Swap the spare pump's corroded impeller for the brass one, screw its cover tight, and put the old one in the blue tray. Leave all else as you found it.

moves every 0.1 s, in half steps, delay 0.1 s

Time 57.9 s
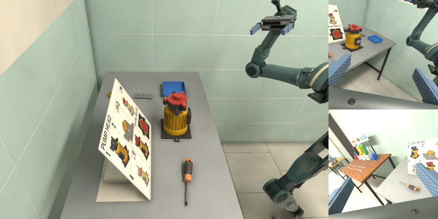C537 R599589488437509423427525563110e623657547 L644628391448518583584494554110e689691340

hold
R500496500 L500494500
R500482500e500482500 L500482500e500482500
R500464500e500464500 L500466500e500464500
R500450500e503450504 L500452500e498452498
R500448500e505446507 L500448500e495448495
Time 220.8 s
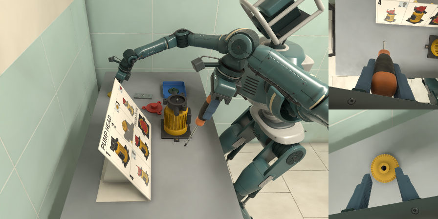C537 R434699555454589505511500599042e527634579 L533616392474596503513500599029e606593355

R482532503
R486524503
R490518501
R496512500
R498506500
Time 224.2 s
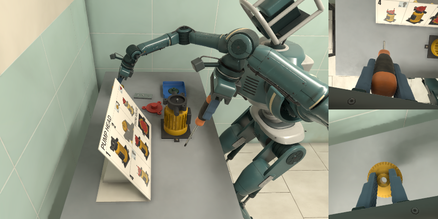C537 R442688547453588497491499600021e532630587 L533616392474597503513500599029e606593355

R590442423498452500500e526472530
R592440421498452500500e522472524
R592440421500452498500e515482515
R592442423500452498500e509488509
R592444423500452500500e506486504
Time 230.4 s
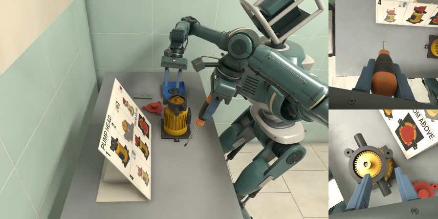C537 R510656496489589457403500525046e536619591 L533616392474596503513500599029e606593355

R446512600
R456538581
R465566561502500500500
R474590544
R481602533
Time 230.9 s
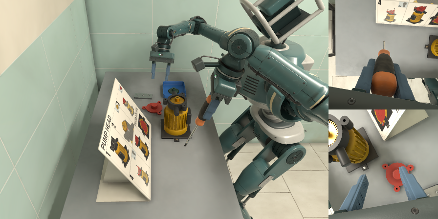C537 R497666521490590459403500524056e550624603 L533616392474596503513500599029e606593355

R486606527
R486600525
R488576521
R493550513
R498524506
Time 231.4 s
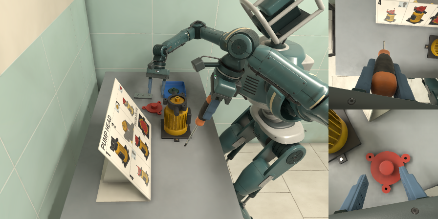C537 R493690528490591459403500524056e551629603 L533616392474596503513500599029e606593355

hold
R500500500
hold
R500502500
R498508496
R497520492
R493536485
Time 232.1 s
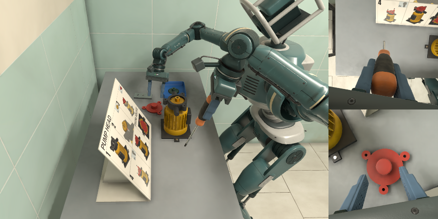C537 R493693528490591459403500524056e551630603 L533616392474596503513500599029e606593355

R492546479e477508484
R494546479
R495536486
R499524492500502500500
R498512494
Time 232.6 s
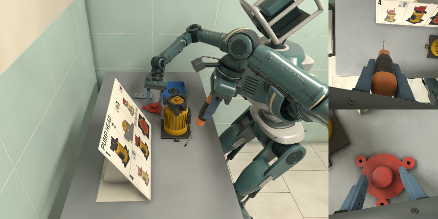C537 R491704523490591459403500524056e546633599 L533616392474597503513500599029e606593355

hold
hold
R500500500500500500460
R500500500500500500460
R500500500500500500460
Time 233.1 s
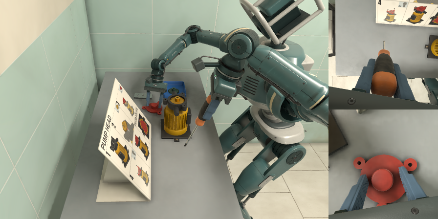C537 R491705523489591459403500525051e545633599 L533616392474596503513500599029e606593355

R500500500500500500460
R500500502500500500490
R500500500500500500490
R500498500500500500490
R500492500
R500484500
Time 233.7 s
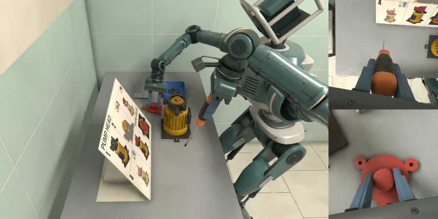C537 R491705523490591459403500525035e545633599 L533616392474597503513500599029e606593355

R498472500
R500468500
R500474500
R500484500
R500492500
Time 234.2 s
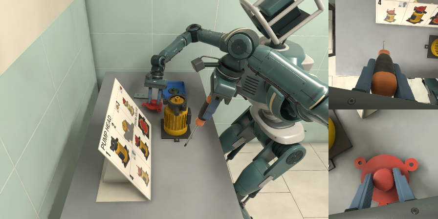C537 R491700523490591459403500525035e546632600 L533616392474597503513500599029e606593355

hold
hold
R500482500
R502462500
R502432498
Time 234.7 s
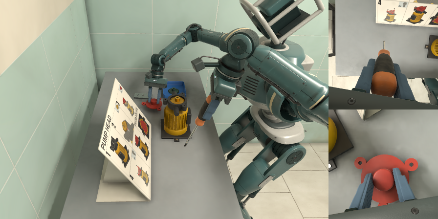C537 R491698523490591459403500525035e546631600 L533616392474597503513500599029e606593355

R504408496
R507392490500498500500
R511386485
R516386479
R518390475e489466491
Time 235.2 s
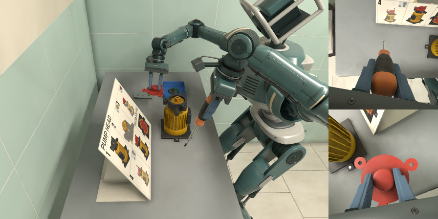C537 R493671520490591459403500524035e546624600 L533616392474597503513500599029e606593355

R527414462e483470487
R536440445e475478480
R548470428e468482471
R557488416
R561498411500498500500
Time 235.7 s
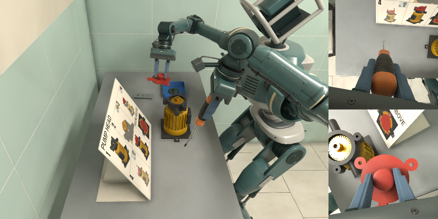C537 R502654506490591459403500525035e539618594 L533617392474597503513500599029e606593355

R559500412
R552504420
R546508431500500500500
R532512450
R518512469
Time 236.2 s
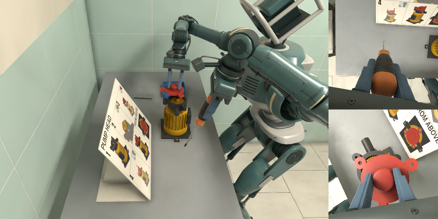C537 R515655487490591459403500524035e530616583 L533616392474597503513500599029e606593355

R509508487
hold
hold
R500498500
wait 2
R500502500
